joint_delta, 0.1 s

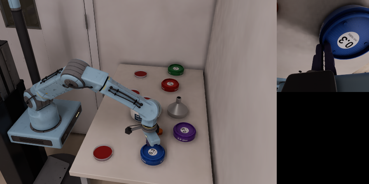R joints 29 48 28 81 -43 67 -43, 642 -127 39, -1 1 -100, 50 -87 -1, 3. Torso joints 424. Base. Camera 736 -932 890, -14 81 -58, 99 17 0

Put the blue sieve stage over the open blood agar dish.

R498494501502501504501497 B500500500
